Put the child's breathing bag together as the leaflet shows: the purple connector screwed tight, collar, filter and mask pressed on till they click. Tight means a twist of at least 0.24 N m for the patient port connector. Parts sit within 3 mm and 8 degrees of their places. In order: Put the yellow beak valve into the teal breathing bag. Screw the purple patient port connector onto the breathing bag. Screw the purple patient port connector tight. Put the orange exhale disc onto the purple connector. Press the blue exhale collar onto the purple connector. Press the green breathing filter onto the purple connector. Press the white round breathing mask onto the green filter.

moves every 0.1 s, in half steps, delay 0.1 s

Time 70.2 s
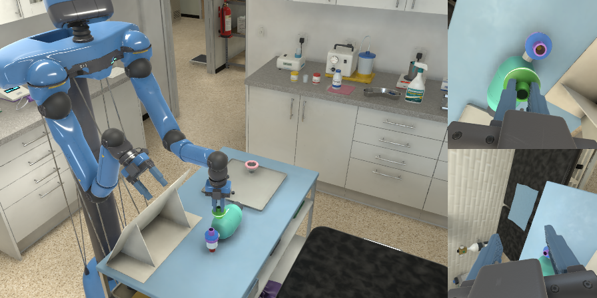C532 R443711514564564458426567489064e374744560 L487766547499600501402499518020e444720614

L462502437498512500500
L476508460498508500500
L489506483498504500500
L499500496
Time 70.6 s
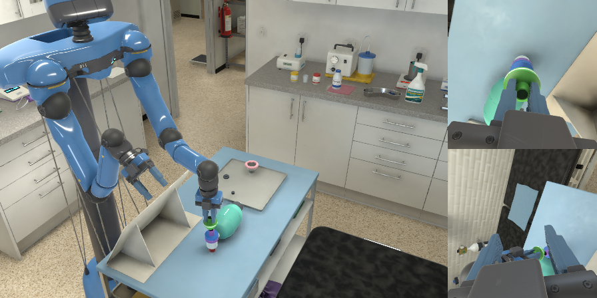C532 R443711514564564458426567489064e374744560 L483767540500600501403500523020e442715608

hold
hold
hold
hold
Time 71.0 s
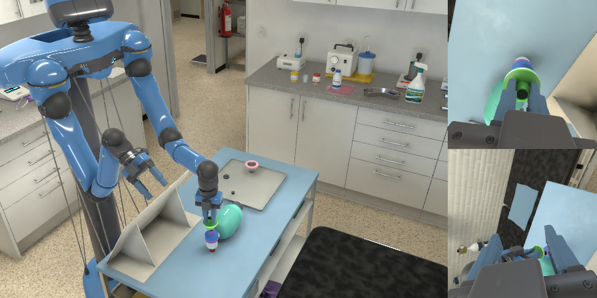C532 R443711514564564458426567489064e374744560 L483767540500600500403500523020e442715608

L499502512
L501506523500498500500
L503514523
L503518517500498500500
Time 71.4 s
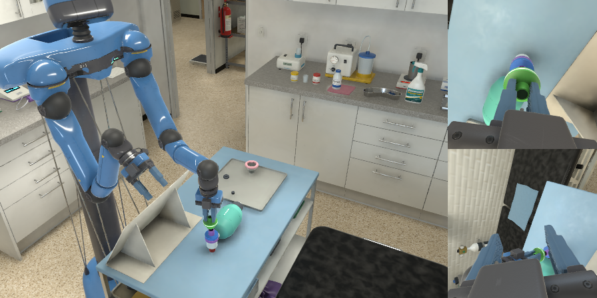C532 R443711514564564458426567489064e374744560 L483769544500600500403500522020e441719611

L500520508
L500518502
L500514500
L500510500
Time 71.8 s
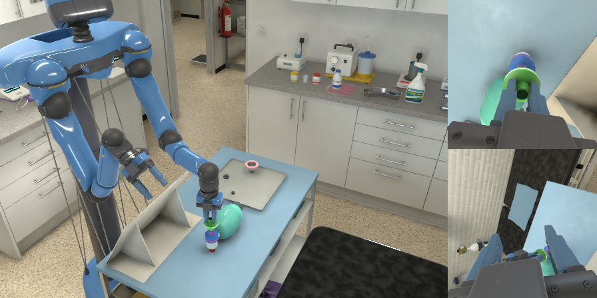C532 R443711514564564458426567489064e374744560 L483773544500600500402500522020e441720612

hold
L500502500
hold
L500502500
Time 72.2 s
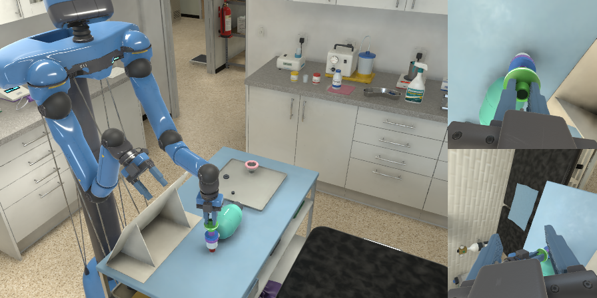C532 R443711514564564458426567489064e374744560 L484774544500600500402500522020e441720612

L500504500
L500504500
hold
hold
